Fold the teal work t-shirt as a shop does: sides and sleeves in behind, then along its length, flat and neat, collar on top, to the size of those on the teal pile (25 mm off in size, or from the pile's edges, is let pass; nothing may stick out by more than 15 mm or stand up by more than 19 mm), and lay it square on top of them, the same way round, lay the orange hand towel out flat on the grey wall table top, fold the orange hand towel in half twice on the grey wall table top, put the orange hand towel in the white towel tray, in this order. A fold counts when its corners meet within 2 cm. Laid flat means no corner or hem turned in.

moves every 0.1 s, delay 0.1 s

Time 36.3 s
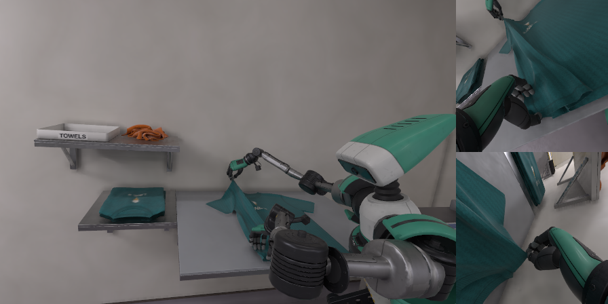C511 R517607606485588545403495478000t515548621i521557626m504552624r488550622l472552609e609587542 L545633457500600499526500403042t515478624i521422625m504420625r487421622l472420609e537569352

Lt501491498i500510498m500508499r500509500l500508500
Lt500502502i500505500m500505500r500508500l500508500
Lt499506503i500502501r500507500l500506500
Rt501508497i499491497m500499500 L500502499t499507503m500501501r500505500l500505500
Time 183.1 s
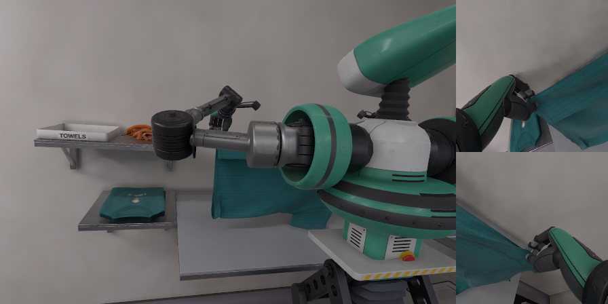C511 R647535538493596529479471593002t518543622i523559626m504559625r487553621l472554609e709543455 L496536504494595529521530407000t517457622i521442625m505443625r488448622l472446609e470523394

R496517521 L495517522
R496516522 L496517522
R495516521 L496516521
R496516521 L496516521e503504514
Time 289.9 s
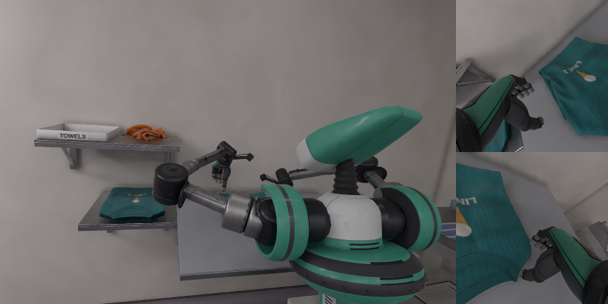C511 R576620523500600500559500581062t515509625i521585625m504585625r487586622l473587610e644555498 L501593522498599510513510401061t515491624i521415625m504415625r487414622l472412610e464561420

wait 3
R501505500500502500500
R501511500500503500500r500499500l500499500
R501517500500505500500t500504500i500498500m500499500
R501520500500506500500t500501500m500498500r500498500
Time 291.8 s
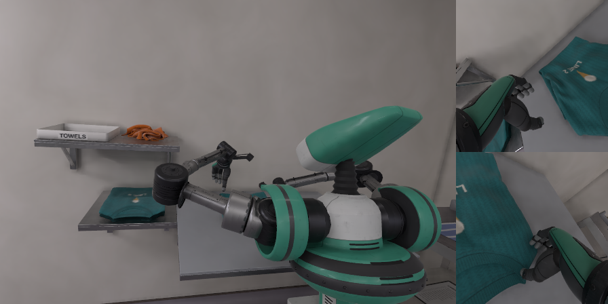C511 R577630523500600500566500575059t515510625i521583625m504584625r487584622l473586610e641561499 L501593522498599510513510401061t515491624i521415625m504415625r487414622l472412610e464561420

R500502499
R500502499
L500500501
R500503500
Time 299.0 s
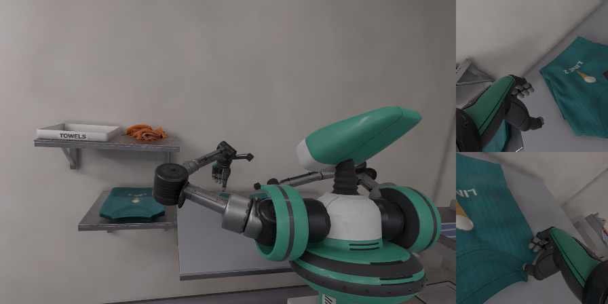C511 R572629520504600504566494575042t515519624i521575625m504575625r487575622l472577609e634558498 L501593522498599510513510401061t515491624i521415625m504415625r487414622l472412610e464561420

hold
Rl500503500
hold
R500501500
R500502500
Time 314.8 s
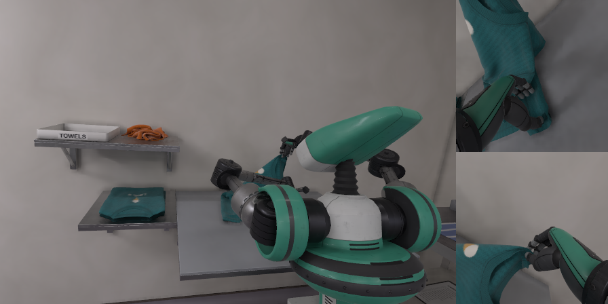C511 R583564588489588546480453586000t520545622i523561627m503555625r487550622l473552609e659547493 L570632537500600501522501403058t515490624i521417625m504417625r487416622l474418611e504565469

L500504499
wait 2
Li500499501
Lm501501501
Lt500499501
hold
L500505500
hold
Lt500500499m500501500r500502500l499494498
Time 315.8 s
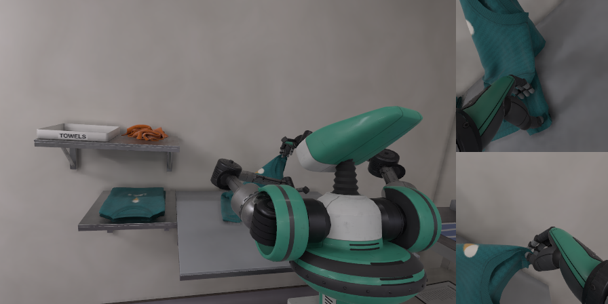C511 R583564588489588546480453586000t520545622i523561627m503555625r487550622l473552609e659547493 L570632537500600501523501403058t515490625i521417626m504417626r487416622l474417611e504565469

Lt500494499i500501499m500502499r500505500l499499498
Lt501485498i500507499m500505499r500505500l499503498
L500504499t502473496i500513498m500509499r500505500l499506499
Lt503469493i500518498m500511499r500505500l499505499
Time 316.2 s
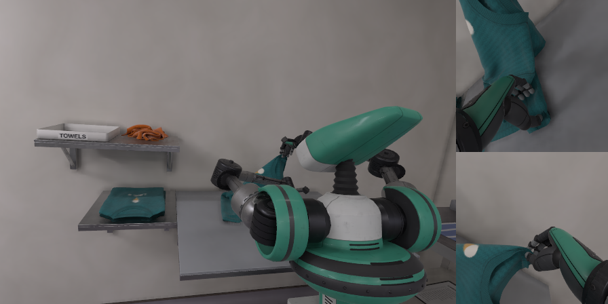C511 R583564589489588546480453586000t520545622i523561627m503555625r487550622l473552609e659547493 L570632537500600501523501403047t515482624i521420625m504420625r487420622l473419609e504565469

L500504499t502477494i500516498m500511499r500507500l500506500
Lt500491497m500509499r500509500l500509500
Lt499502502m500507500r500509500l500509500
L500504498t499507503i500502500r500508500l500508500
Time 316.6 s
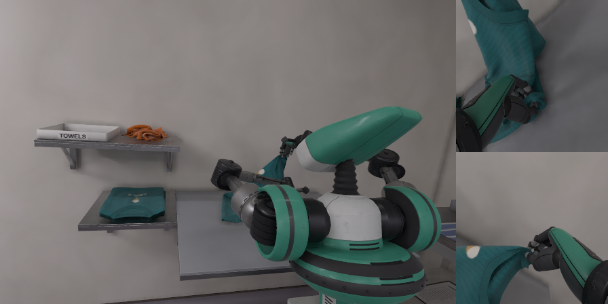C511 R583564589489588546480453586000t520545622i523561627m503555625r487550622l473552609e659547493 L570633537500600501523501403011t517458619i521434624m504431623r487430622l472428609e504565469

Lt499507503m500503501l500505500
L500505498t500506502i500500501r500504500l500504500
Lt500503501i500501501r500503500
Lt501495499i500504500m500503500l500502500
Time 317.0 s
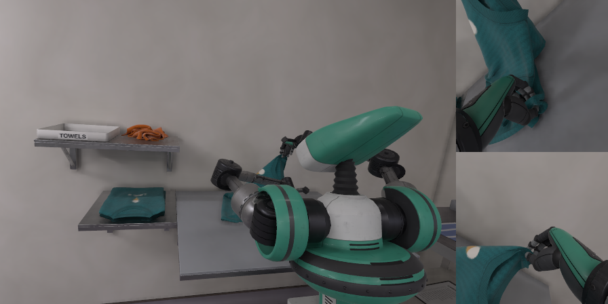C511 R583564589489588546480453586000t520545622i523561627m503555625r487550622l473552609e659547493 L570633537500600501523501403016t516466622i521435624m504434624r487436622l472435609e504565469

Lt501490498i500506499m500505500r500502500
L500505499t502481494i500511497m500507499r500502500l500502500
Lt502480492i499513496m500508498r500502500l500502500
Lt503479491i499513496m500508498r500503500l500503500
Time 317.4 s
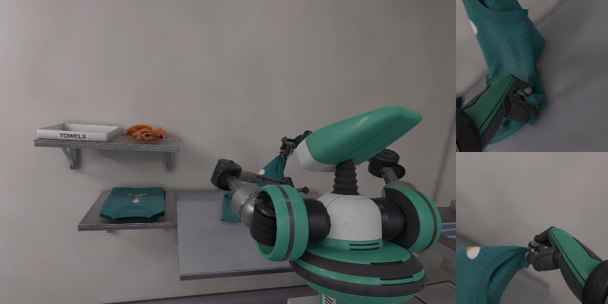C511 R583564589489588546480453586000t520545622i523561627m503555625r487550622l473552609e659547493 L570633537500600501523501403006t516459621i521439624m504438624r487439622l472437609e504565469

L500504498t503480491i499513496m500508498r500503500l500503500
Lt503480490i500514495m500508498
Lt503479490i500515495m500509498r500503500l501503500
L500505499t503478489
Li499516495
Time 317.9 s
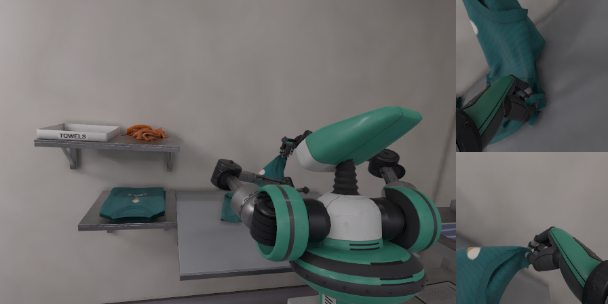C511 R583564588489588546480453586000t520545622i523561627m503555625r487550622l473552609e659547493 L570632537500600501523501403003t515459621i521440624m504441624r487442622l472441609e504565469

Lt503477489m501509497r500503500l500502500
Lt503476488i499516494
L500505498i499517494m501509497l500502500
Lt503475488m500509497r500502499
hold
Li498517493m500510496r500502499l500501500
Lt503474487r500502500
Li499518493l500501500
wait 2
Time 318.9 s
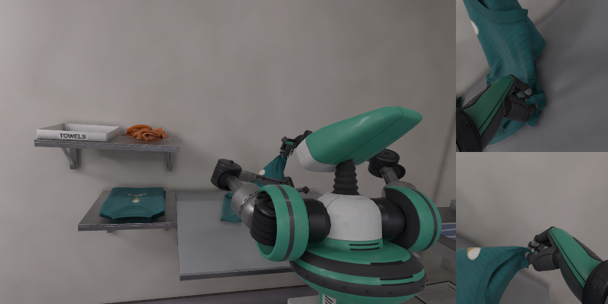C511 R583564588489588546480453586000t520545622i523561627m503555625r487550622l473552609e659547493 L570632537501600501522501403003t515459622i521441625m503443625r487446622l473445609e504565469

Lr501502499
Lt503473487
hold
Ll500501500
L500504499m501510496
R501498500 L500502499
R502496500 L500497499
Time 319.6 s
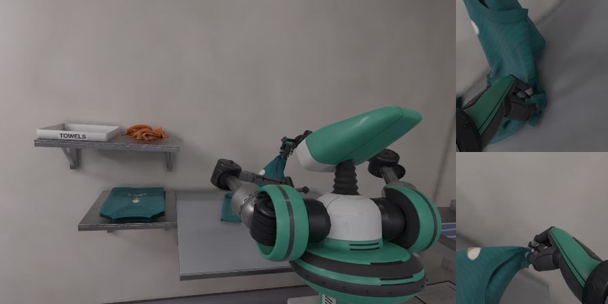C511 R583564588489588546480453586000t520545622i523561627m503555625r487550622l473552609e659547493 L569632537501600501523501403003t516459622i523441625m504443625r488446622l473446609e504565469

R503493500 L500491498r500502500
R504490499501501501500 L498483498500501501500t503472486i497518493
R506487497 L496476497
R508486496 L495472496m501510496r500502499e495484494
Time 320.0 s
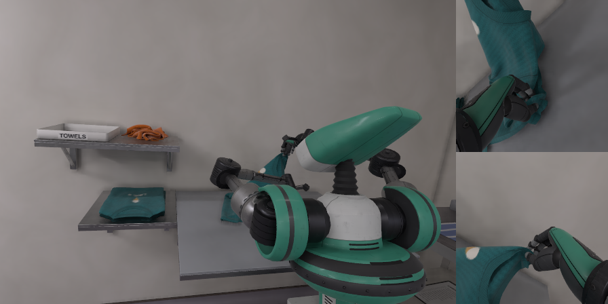C511 R584561588489588546481452586000t520545622i523561627m503555625r487550622l473552609e660546492 L569628536500600501522501402002t516459623i521441625m504443625r488446623l473446609e503564468

R511487495 L493471495i499519492r500502499l500501500
R513487495 L490470495501500501500
R515488494499500500500 L488471493502500501500
R516488492 L485470492
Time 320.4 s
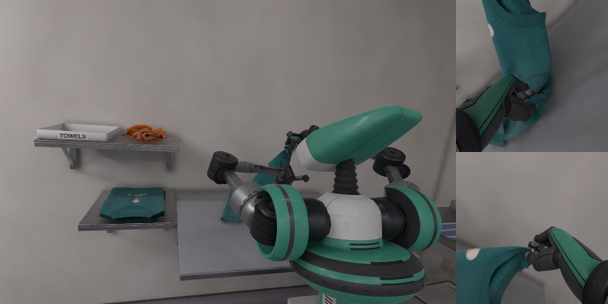C511 R589556587489588547481452586000t520545622i524561627m503555625r487550622l473552609e663545491 L566616534499600502522502402002t516459623i521441625m505443625r487447622l473447609e500558465

R517488490499500499500e513493491 L482469491502500500500
R519488489499500499500 L480469490503500501500
R519489489498500500500 L478469489503500501500e482486481
R520490488498500500500 L478470489502500501500
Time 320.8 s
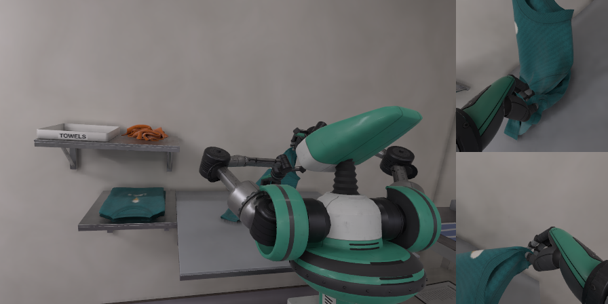C511 R596552583490589545481453586000t520545622i524561627m503555625r487550622l473552609e668543487 L559604531498600506522506403002t516459623i521441625m505443625r487447622l473447609e493554459

R520492487498500500500 L477471489502500501500m500510495
R520494486498500499500 L477472489503500501500
R520496486498500499500 L477474489
R519497485498500500500 L477475489502500501500
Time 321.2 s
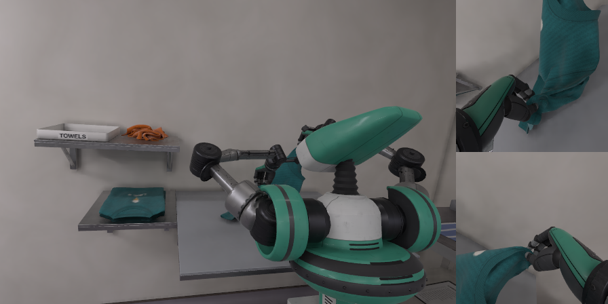C511 R604549578490590543480456587000t520545622i524561627m503555625r487550622l473552609e675543484 L549592526497599510521510403002t516459623i521441626m504443625r487447622l473447609e485550451

R519499484497500500500 L478476489502500500500
R520500482 L478476489502500501500e486494479
R521500480498500499500 L477477489502499501500
R521500478497500499500 L476477489502499501500
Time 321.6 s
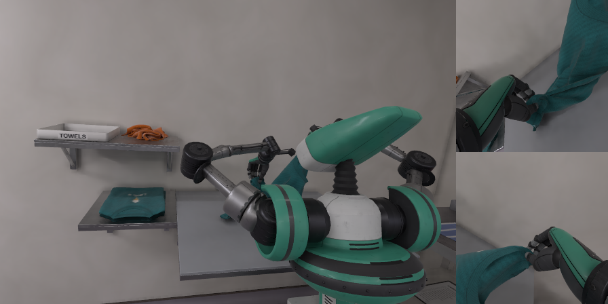C511 R613549571491591541480458589000t520545622i524561627m503555625r487550622l473552609e683545480 L540583522497599513521513403002t516459623i521441626m504443625r487447622l473447609e479548443

R521501477 L475478489502500500500
R520501477497500500500 L475478489502500501500
R520501476497500500500 L475479489502500501500
R520502475496500499500m501490496e517506483 L475480488502500501500
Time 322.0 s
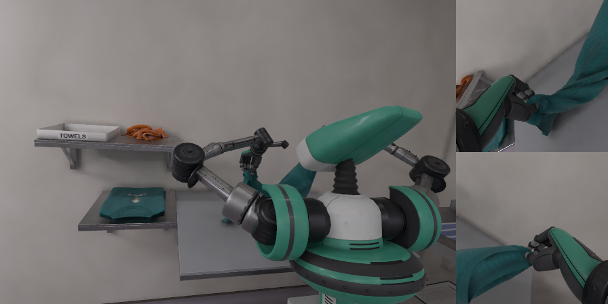C511 R621549562491592538480461590000t520545622i524561627m503555625r487550622l473552609e691548474 L531574517496599516521516404002t516459623i521441626m504443625r487447622l473447609e473548434

R520502474496500499500 L474481488502500501500
R520502474496500499500r500499500 L473482488502500501500
R519502475t499526486m501490495l500499500 L473482488502500501500e490504477
R519502476497499499500i496477491 L473483488502500501500
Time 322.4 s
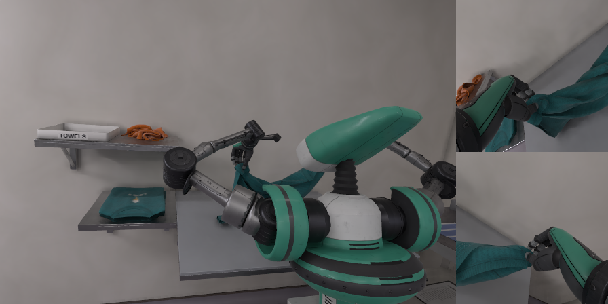C511 R630551552492594534480465592000t520545622i524561627m503554626r487550622l473552609e698551468 L520567512495598519521519404002t516459623i521441626m504443625r487447622l473447609e469551426

R518502475496499499500 L473484488503500501500
R517504476496500500500 L472486488
R516505476497500500500i501476490 L471487488503499500500
R515504478497500499500 L473488489503499501500
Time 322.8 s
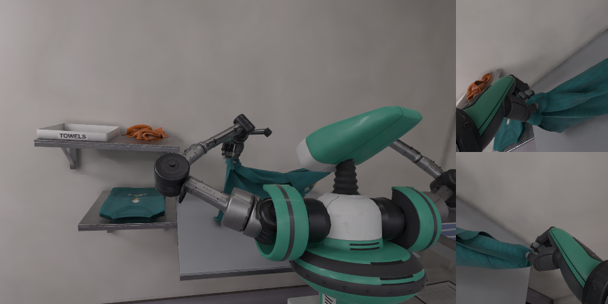C511 R637552542493595530479469593000t519546622i517561627m503551624r487549622l473551609e704556462 L509561507495597522521523405002t516459623i521441626m504443625r487447622l473447609e465554416

R513503481497500499500 L478490490
R509502486 L483492492501500501500
R506502491 L488495495
R503501495499500500500 L494498498501500500500
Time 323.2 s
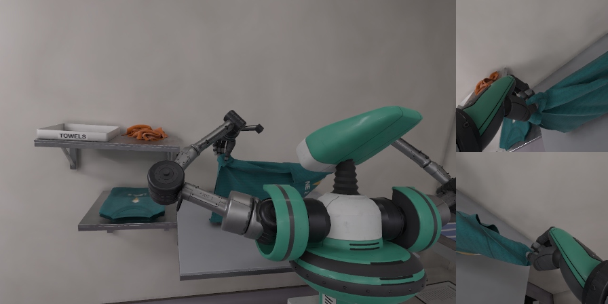C511 R642554535493596528479471593000t519547622i516561626m503551624r487549622l473551609e707561457 L501557503494597525521526406002t516459623i521441626m504443626r487448622l473447609e463558410

L497499499i499520492
R501500500
hold
Lt503472486r500502500
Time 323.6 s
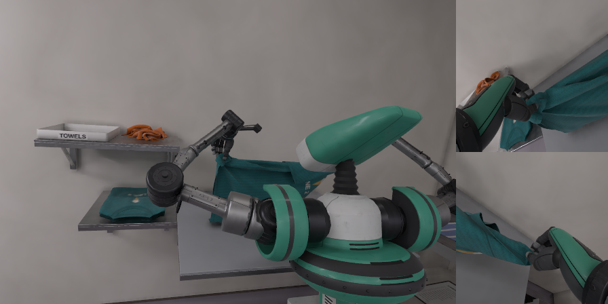C511 R642554534493596527479472594000t519547622i516561626m503551624r487549622l473551609e708562457 L500557503494596526521526406002t516459623i521441626m504443626r487448622l473447609e463558409

Lm500511495
R501499500 L500499500
R501495500e499498502 L501495499e500497501
R501489499e499494503 L501489498e500494502
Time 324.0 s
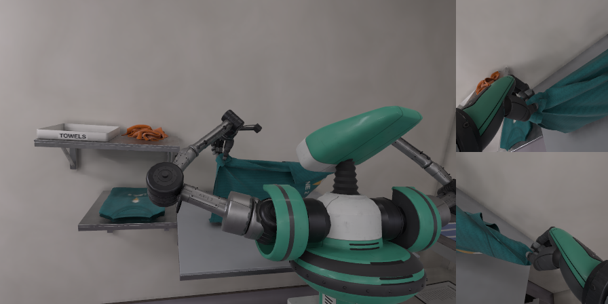C511 R642554534493596527479472594000t519547622i516561626m503551624r487549622l473551609e708562457 L500557503494596526521526406002t516459623i521441626m503443626r487449622l473447609e463558409

R501482499e499487501 L501482498e500488501
R501477498e499481500 L500478498e501484501
R501473499e498479501 L500474498e501483504
R500472500501500500500e497478502 L500472499501500500500e502481504
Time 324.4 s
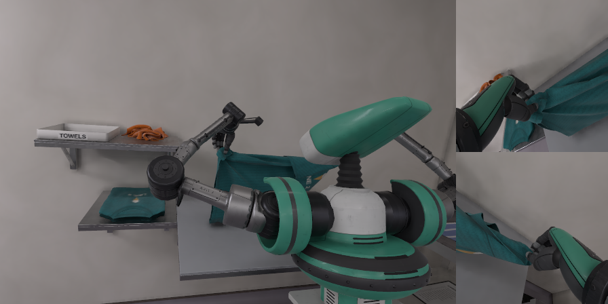C511 R642546533493596527479472594000t519547622i516561626m503551624r487549622l473551609e707557457 L500549502494596526521527406002t516459623i520441626m503443626r487449622l473447609e464554410

R500475501e498477500 L500475500e502480501
R500477501e499476498 L499477500e502478499
R500476500e498475499 L500476500e503478500
R500479500e499478499 L500479501e502480500
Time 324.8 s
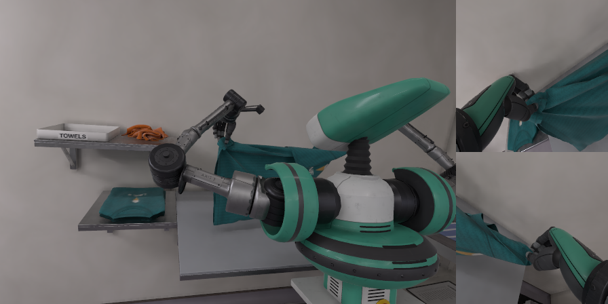C511 R642535533493596528479471593000t519547622i516561626m503551624r487549622l473551609e707548457 L500538502494596527520527406002t516459623i520441626m503443626r487449622l473447609e464546410

R501479501e498479500 L500479501e503480501
R501480502e498479500 L499480501e502480500
R500478502e498478500 L499478500e502480500
R500477501e498477500 L500477500e503479501
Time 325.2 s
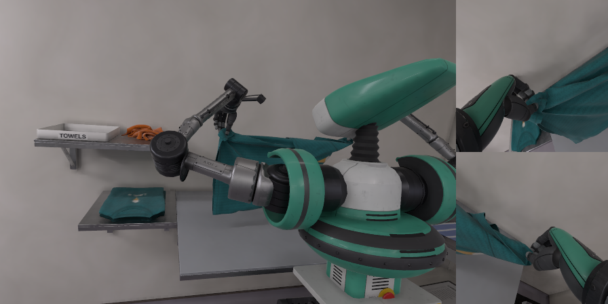C511 R642527533493596528479472593000t519547622i516561626m503551624r487549622l473551609e706539457 L500529502494596527520527406002t516459623i520441626m503443626r487449622l473447609e465538410

R500477501e498477500 L500477500e503479502
R500477501e497478501 L500477501e503479502
R500480502e498480501 L500480501499499500500e503481501
R500481501e498482501 L499482501e502483502
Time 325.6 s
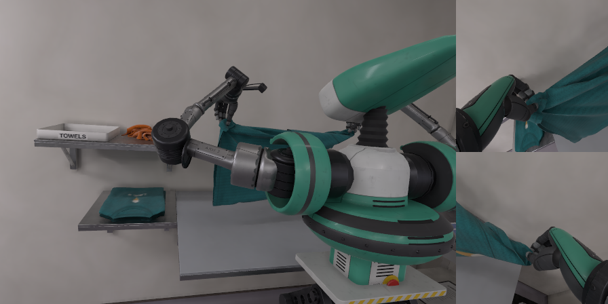C511 R642517534493596528479471593000t519547622i516561626m503551624r487549622l473551609e705530456 L500519502494596527520528406002t516459623i520441626m503443626r487449622l473447609e466529411

R501481501e497482502 L499480501e502484502
R500480501499500500500e497482502 L500479501e502484502
R500482501e497484503 L500482500e502486502
R500483501e497487503 L499484500e501488503
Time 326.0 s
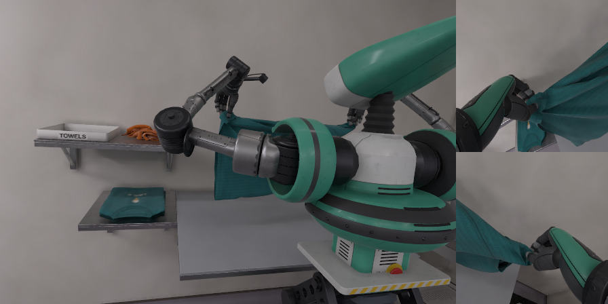C511 R642509534493596527479472594000t519547622i516561626m503551624r487549622l473551609e704523457 L500512503494596526521527406002t516459623i520441626m503443626r487449622l473447609e468522412

R500485501e498488503 L499485501e502490504
R500489500e499489501 L500489501e502492502
R500494500e499495501 Le502496501
hold
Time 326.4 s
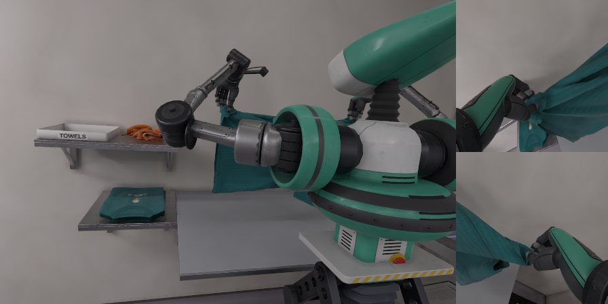C511 R642504534493596527479473594000t519547622i516561626m503551624r487549622l473551609e703518458 L500507503494596526521527406002t516459623i520441626m503443626r487449622l473447609e468518413

hold
R501500500
L499498500
hold
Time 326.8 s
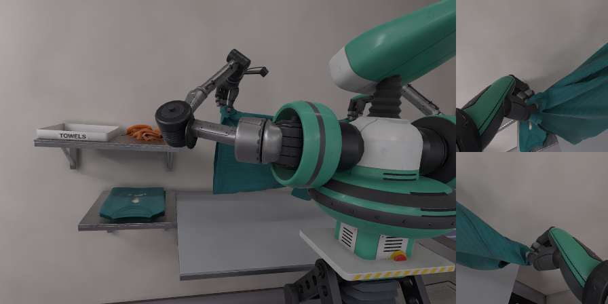C511 R642505535493596527479472594000t519547622i516561626m503551624r487549622l473551609e703518458 L500507503494596526521527406002t516459623i520441626m503443626r487449622l473447609e468518413

L500498499500500500500
hold
hold
L499499500
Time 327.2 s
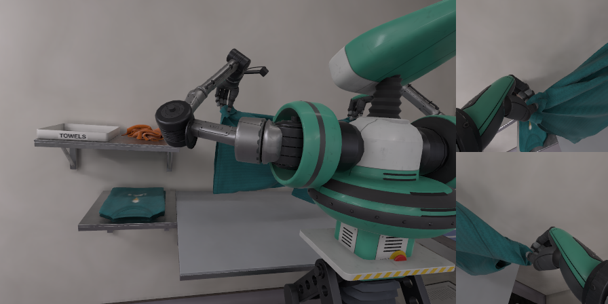C511 R642504534493596527479472594000t519547622i516561626m503551624r487549622l473551609e703518458 L500507503494596526521526406002t516459623i520441626m503443626r487449622l473447609e468518413

hold
hold
hold
hold
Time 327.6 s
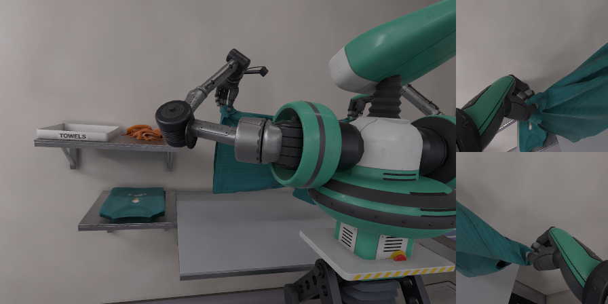C511 R642504535493596527479472594000t519547622i516561626m503551624r487549622l473551609e703518458 L500507503494596526521526406002t516459623i520441626m503443626r487449622l473447609e468518413

hold
hold
hold
hold
